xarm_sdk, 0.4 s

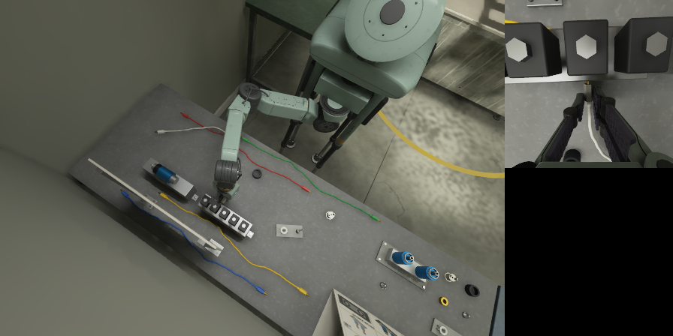R 754 -174 59, 9 -1 -100, -4 -100 0, 14. Base. Camera 920 -11 968, -34 -14 -93, -54 84 7
arm.set_servo_cartesian([753.6, -174.4, 58.8, 179.9, -5.0, -2.4])
arm.set_gripper_position(101)
base.move(0.0, 0.0, 0.0)

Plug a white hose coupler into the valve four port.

arm.set_servo_cartesian([769.5, -173.9, 58.9, 179.9, -5.5, -2.5])
arm.set_gripper_position(0)
base.move(0.1, 0.0, 0.0)
